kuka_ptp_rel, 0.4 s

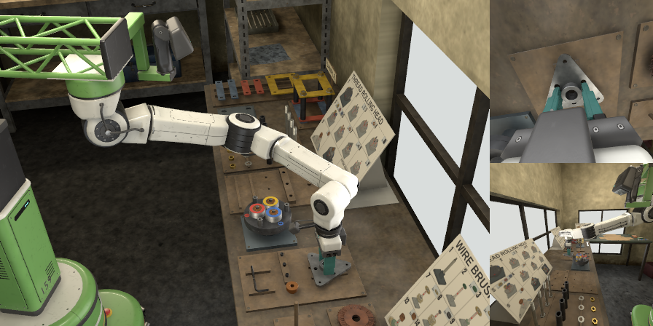R joints -29 73 90 61 -75 -82 -50, 914 -57 837, 0 0 -100, 30 -95 0, 40. Torso joints 428. Base. Camera 944 -1156 1962, -17 80 -58, 98 18 -5

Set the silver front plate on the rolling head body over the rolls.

PTP_REL {A1 -0.11, A2 0.37, A3 -0.18, A4 0.36, A5 -0.20, A6 -0.64, A7 -0.12}
GRIP(0.0)
